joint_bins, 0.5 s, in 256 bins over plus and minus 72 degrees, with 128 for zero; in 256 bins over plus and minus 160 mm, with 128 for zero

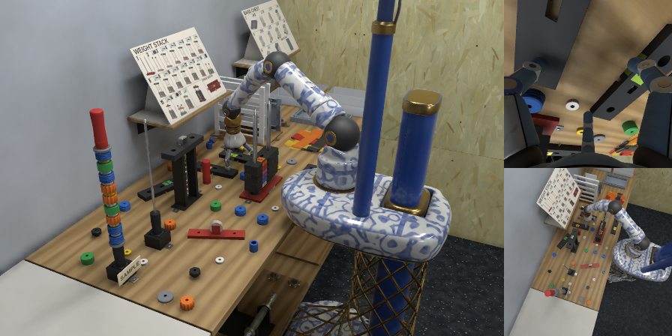R joints 24 57 4 82 -16 39 81, 564 -233 29, 0 -13 -99, -2 -99 13, 119, tips 0 -68 146, 59 34 147, -58 34 147. Torso joints 587. Base. Camera -310 1371 955, 40 -79 -46, -90 -45 0

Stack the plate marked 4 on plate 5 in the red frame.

128 125 133 121 132 140 124 146 128 142 128 110 118 128 146 117 128 128 128 128 128
